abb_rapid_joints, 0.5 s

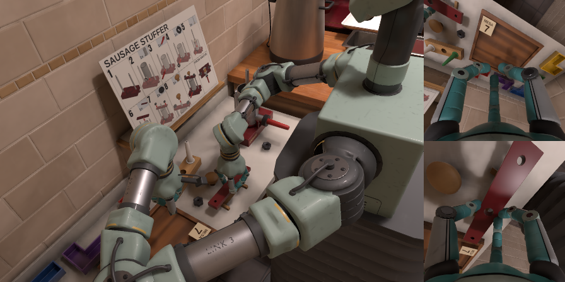R joints 65 15 -93 108 98 -108 -45, 376 1 56, 0 0 -100, -99 11 0, 25, tips 0 -34 146, 8 12 141, -6 12 141. L joints 79 60 -70 129 125 -116 68, 409 259 256, 13 -8 -99, -77 62 -15, 17, tips 0 17 146, 14 -9 146, -14 -8 146. Torso joints 492. Base. Camera 1 602 921, 43 -60 -68, -85 -51 -10
T_ROB_R: MoveAbsJ [64.7,14.6,-92.7,108.2,98.4,-108.1,-44.7], vmax, fine, tool0;
T_ROB_R: g_MoveTo 25.2;
T_ROB_R: Set_thumb [0.0,-33.7,146.3];
T_ROB_R: Set_index [8.4,11.9,141.2];
T_ROB_R: Set_middle [-6.5,12.0,141.1];
T_ROB_L: MoveAbsJ [78.8,59.7,-70.1,129.1,125.5,-116.1,67.9], vmax, fine, tool0;
T_ROB_L: g_MoveTo 17.0;
T_ROB_L: Set_thumb [0.0,16.6,146.5];
T_ROB_L: Set_index [14.1,-8.5,146.2];
T_ROB_L: Set_middle [-14.0,-8.5,146.4];
Set_torso [491.8];
Set_base [0.0,0.0,0.0];

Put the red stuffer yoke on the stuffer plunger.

T_ROB_R: MoveAbsJ [65.5,14.5,-92.8,108.7,99.3,-108.3,-44.1], vmax, fine, tool0;
T_ROB_R: g_MoveTo 10.2;
T_ROB_R: Set_thumb [0.0,-2.5,132.3];
T_ROB_R: Set_index [12.6,-9.6,137.2];
T_ROB_R: Set_middle [-9.8,-12.6,135.3];
T_ROB_L: g_MoveTo 16.7;
T_ROB_L: Set_thumb [0.0,15.8,146.5];
T_ROB_L: Set_index [13.8,-8.2,146.5];
T_ROB_L: Set_middle [-13.7,-8.1,146.7];
